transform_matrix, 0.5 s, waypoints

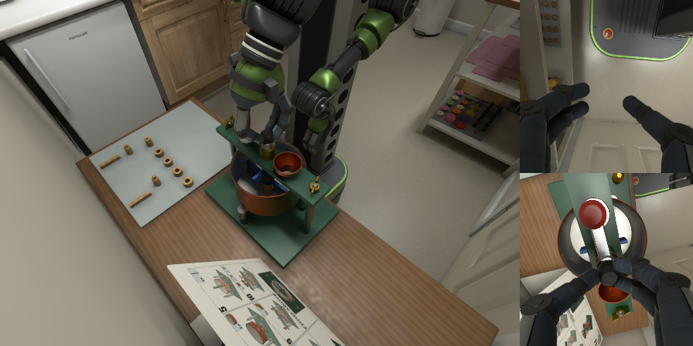R 461 307 1056, -8 4 -100, -99 13 8, 13, tips 0 -15 143, 12 15 145, -12 15 146. L 152 221 727, 0 0 -100, -100 1 0, 36, tips 0 27 146, 12 -26 147, -12 -26 147. Base. Camera 711 583 1429, -39 -46 -80, -73 68 -4
right matrix: -0.132 -0.988 -0.076 0.461 -0.991 0.129 0.043 0.307 -0.033 0.081 -0.996 1.056; gripper: 0.013; thumb: 0.000 -0.015 0.143; index: 0.012 0.015 0.145; middle: -0.012 0.015 0.146
left matrix: -0.005 -1.000 0.001 0.152 -1.000 0.005 -0.002 0.221 0.002 -0.001 -1.000 0.727; gripper: 0.036; thumb: 0.000 0.027 0.146; index: 0.012 -0.026 0.147; middle: -0.012 -0.026 0.147
base: 0.000 0.000 0.000

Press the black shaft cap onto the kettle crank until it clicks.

right matrix: -0.135 -0.986 -0.095 0.459 -0.991 0.132 0.038 0.305 -0.025 0.099 -0.995 1.036; gripper: 0.000; thumb: 0.000 0.018 0.123; index: 0.012 -0.013 0.131; middle: -0.012 -0.014 0.131
left matrix: -0.007 -1.000 0.008 0.153 -1.000 0.007 -0.008 0.221 0.008 -0.009 -1.000 0.726; gripper: 0.037; thumb: 0.000 0.027 0.145
base: 0.000 0.000 -0.001
